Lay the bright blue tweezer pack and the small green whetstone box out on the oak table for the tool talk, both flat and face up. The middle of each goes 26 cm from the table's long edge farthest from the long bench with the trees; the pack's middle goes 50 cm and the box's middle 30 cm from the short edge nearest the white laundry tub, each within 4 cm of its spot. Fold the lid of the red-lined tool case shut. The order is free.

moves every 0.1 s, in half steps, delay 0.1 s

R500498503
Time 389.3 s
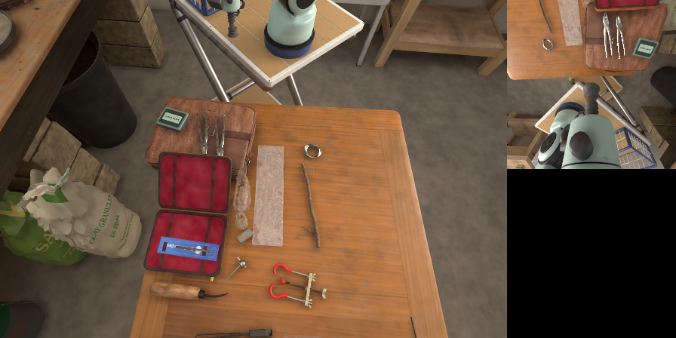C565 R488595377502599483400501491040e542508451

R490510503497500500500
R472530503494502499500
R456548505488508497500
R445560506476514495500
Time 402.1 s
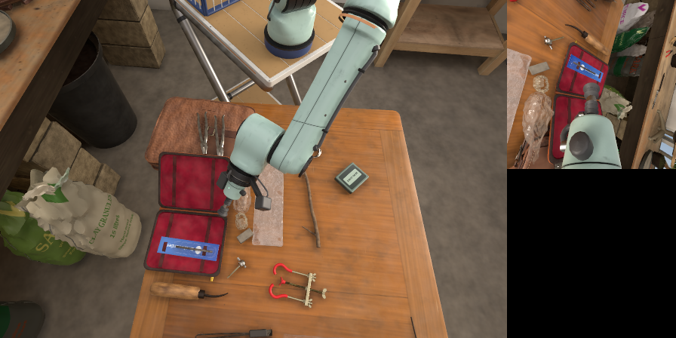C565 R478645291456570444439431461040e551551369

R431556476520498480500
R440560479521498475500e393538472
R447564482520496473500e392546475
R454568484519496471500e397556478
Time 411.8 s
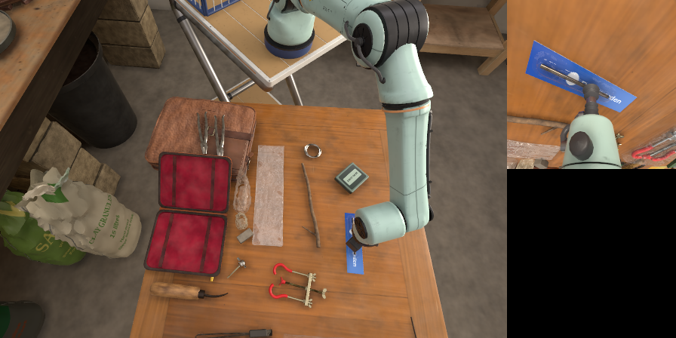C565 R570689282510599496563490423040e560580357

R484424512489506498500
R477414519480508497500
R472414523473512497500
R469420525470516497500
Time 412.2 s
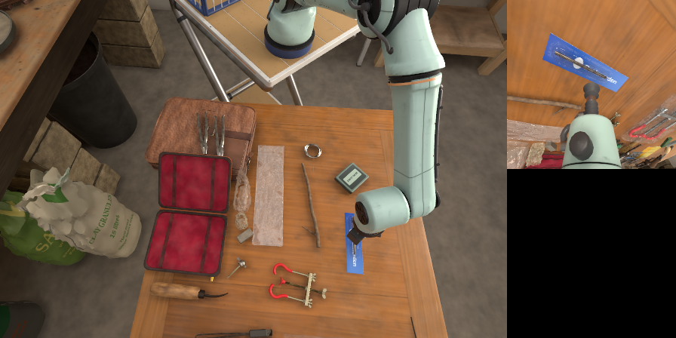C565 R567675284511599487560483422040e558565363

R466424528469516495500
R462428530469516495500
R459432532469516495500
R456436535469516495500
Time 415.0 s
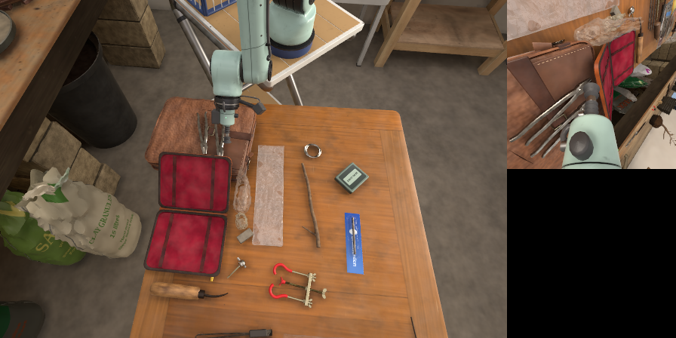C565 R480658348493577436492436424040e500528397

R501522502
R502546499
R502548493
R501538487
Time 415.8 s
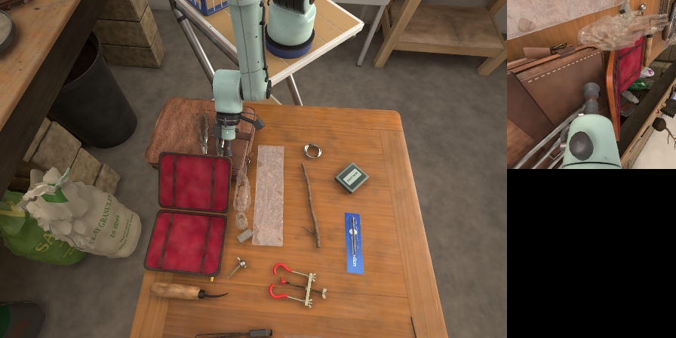C565 R479669342493577436492436424040e496538386

R496470471484504499500
R496466468479506495500
R496462464475510493500
R495460456471514491500
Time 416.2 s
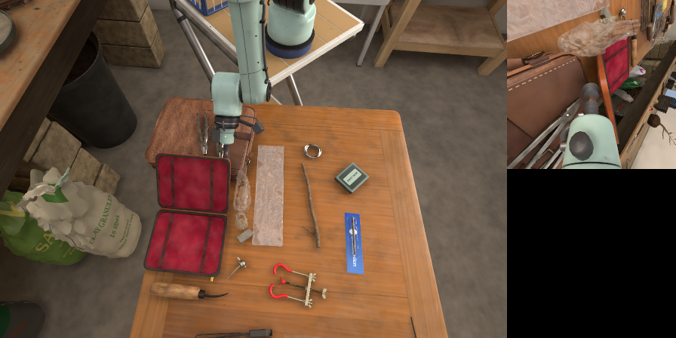C565 R479664335492569428489428431040e495537387

R493462450470516490500
R492468449471516487500
R492474449469516485500
R495480449471514487500
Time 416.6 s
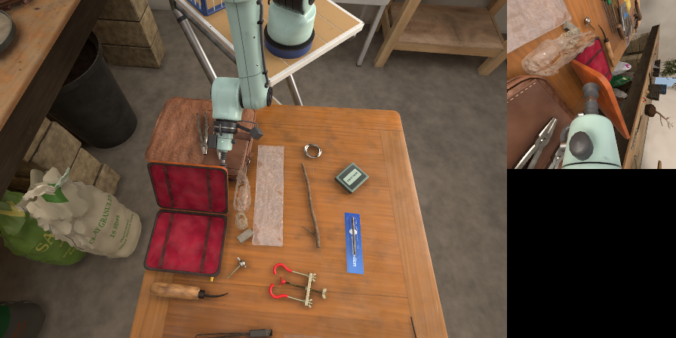C565 R477656324488553416475417450040e493538388

R496484446473514490500
R497488448477514489500
R499492454484512492500
R503494463492508496500
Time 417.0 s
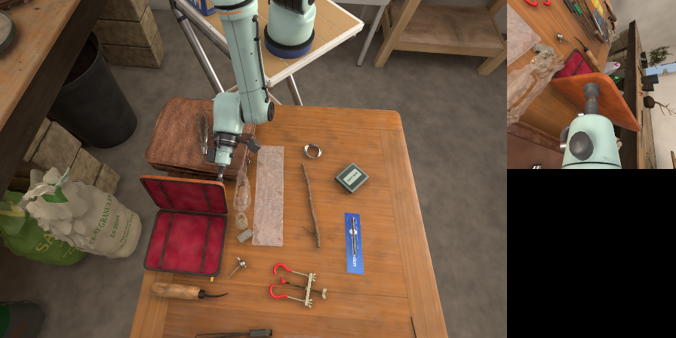C565 R476653312483537409463412471040e490544383

R514496475496506498500
R523498484499506498500
R530496490500506500500
R533496491500510500500
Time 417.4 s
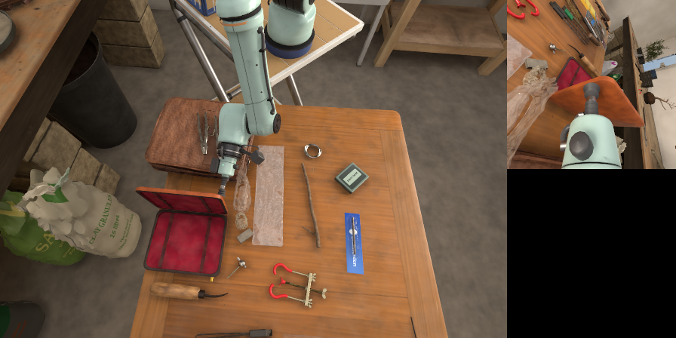C565 R479652305478534409459412477040e492546380

R517498475500518500500
R498498457501528502500
R480498453502532503500
R470500455506532505500
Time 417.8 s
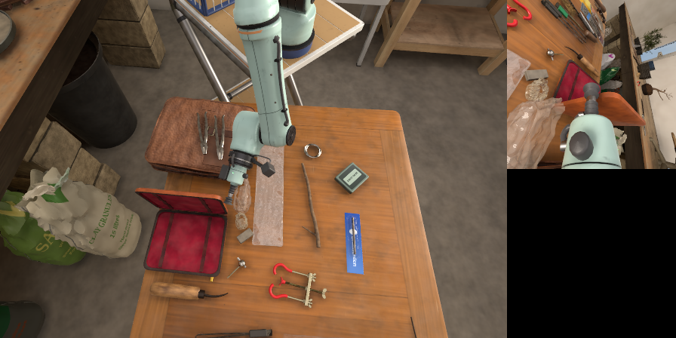C565 R482652299466534412457412482040e499548375

R472502461509532506500
R479502468510532507500
R489506471511530509500
R495510469512528506500
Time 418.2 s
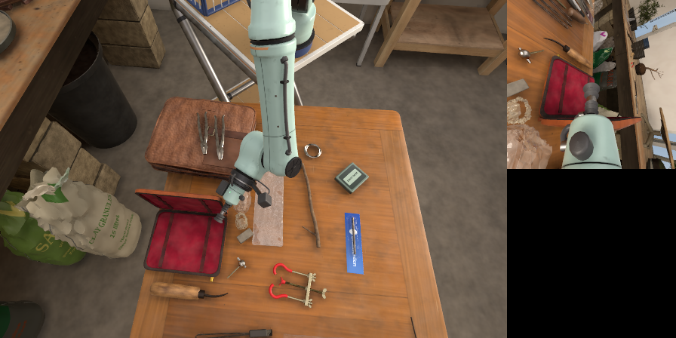C565 R476654289444537426457411487040e507553369

R497520465511530505500
R495528462510532503500
R496536461512532499500
R496542461513530498500
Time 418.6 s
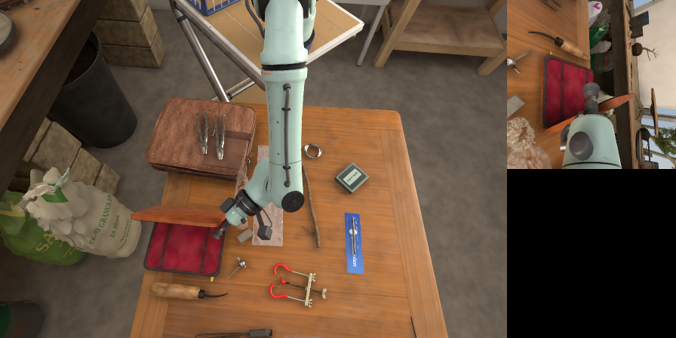C565 R475659281428540444458410490040e512563361

R497548465515530497500
R496552468517528493500
R497552475516526488500
R497552480514522482500
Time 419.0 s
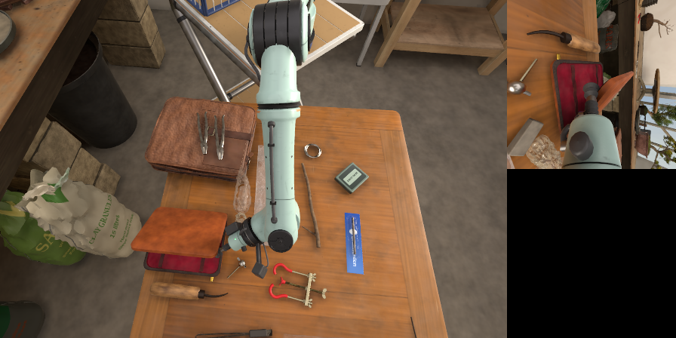C565 R474670272419548467453413489040e510581354

R498552484512516476500
R498548487513510473500
R502536493510506470500
R506526498505508469500
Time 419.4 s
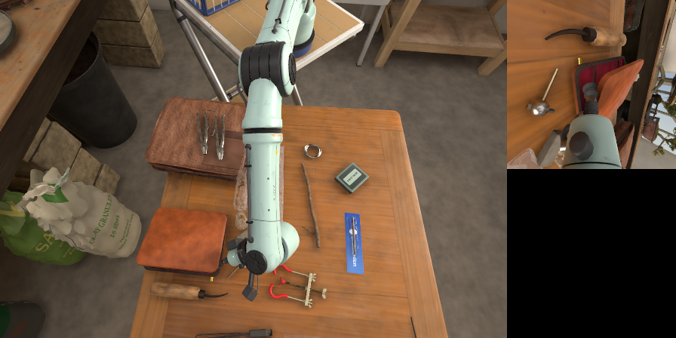C565 R474682268425564484437423487040e506598351

R508516501503506470500
R507512502503504473500
R504506502503502480500
R504502502502500489500
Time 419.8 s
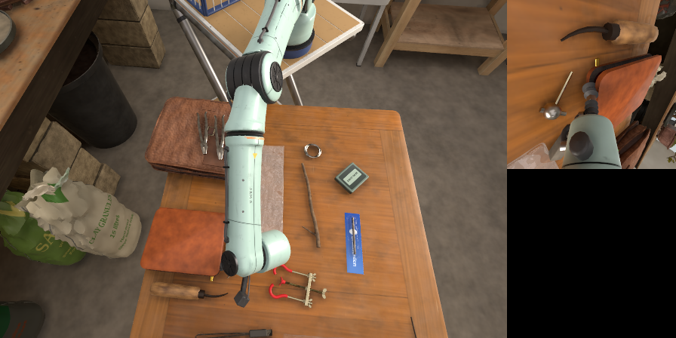C565 R475687267440580491421440488040e499603353

R501500502
R500500503499500498500
hold
hold
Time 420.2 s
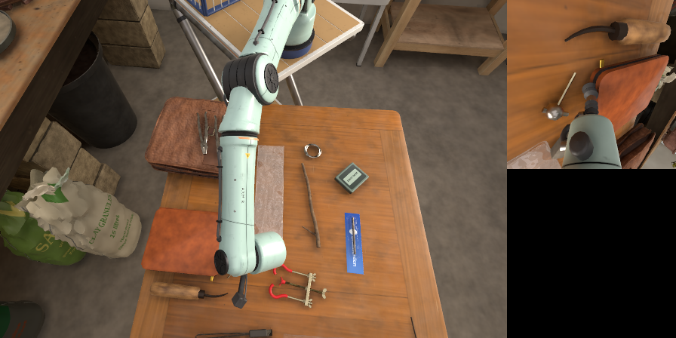C565 R476688267445583491418444487040e498605353

R500498503
hold
R501500502
hold
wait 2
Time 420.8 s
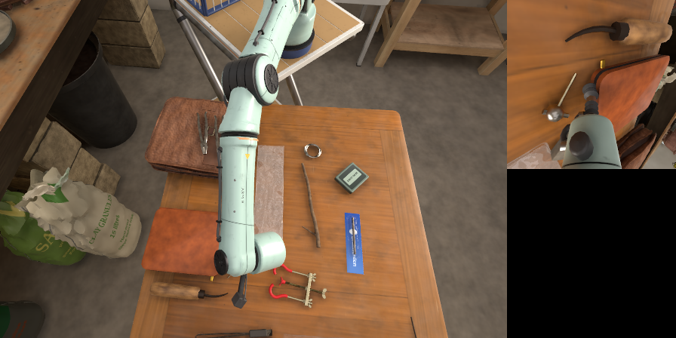C565 R476689267445583491418444487040e498605353

hold
hold
R501496504
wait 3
R507496502
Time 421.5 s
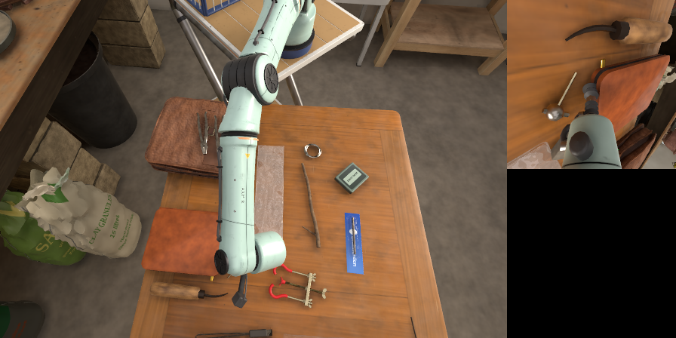C565 R476689267445583491418444487040e498605353

R511496502
R513496501
R513490501
R517474503499500498500
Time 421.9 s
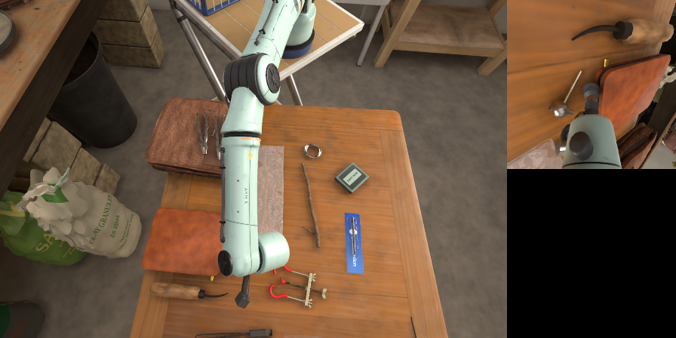C565 R478689267444583491418444487040e498605353

R518454504495498496500
R522428506488496494500
R528410507483494490500
R530400508478494486500
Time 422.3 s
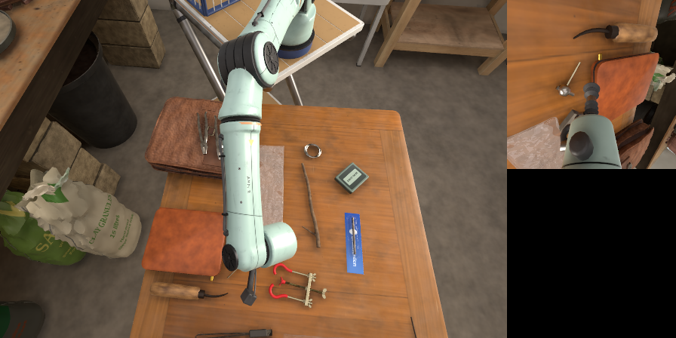C565 R482677267448584485417446489040e497594355

R530398508477492485500
R529400506474492484500
R526406506474492484500
R521426505479492488500
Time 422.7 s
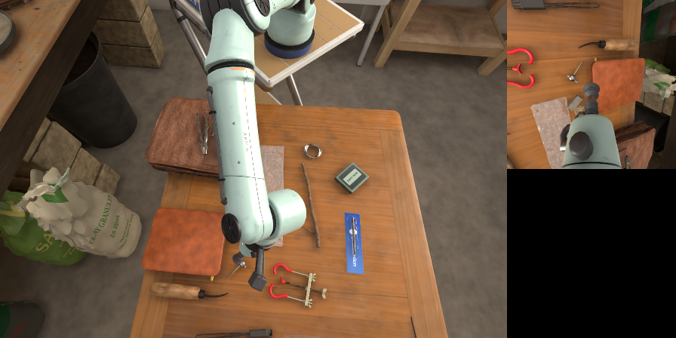C565 R489655268458584466411454494040e492572363

R515448507487494492500
R508472504494498495500
hold
hold
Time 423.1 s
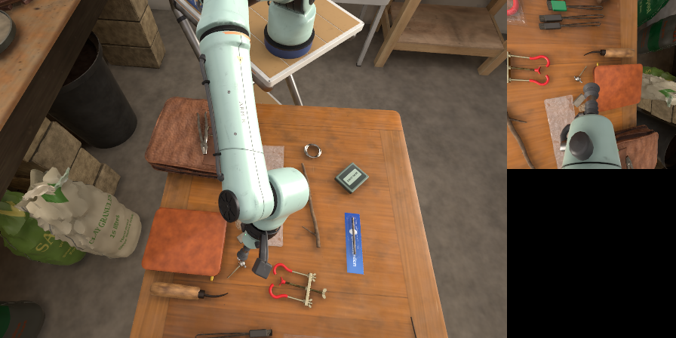C565 R492646269464583457409458495040e489562370

hold
hold
hold
hold
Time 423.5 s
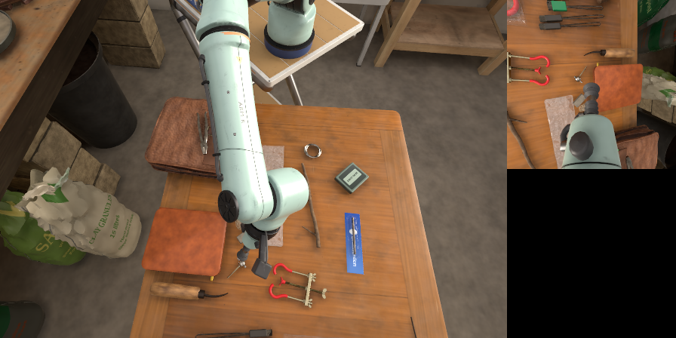C565 R492646269464583458409458495040e489562370

hold
hold
hold
hold
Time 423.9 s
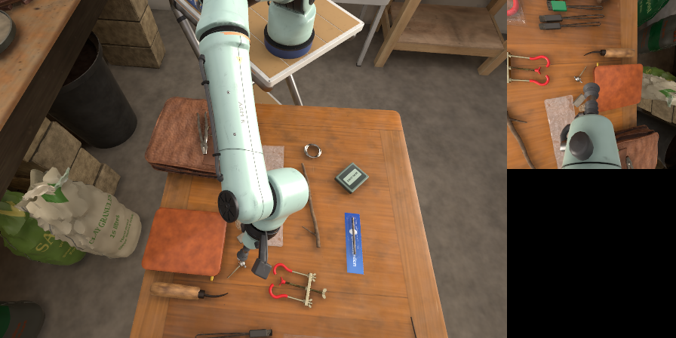C565 R492646269464583458409458495040e489562370

done
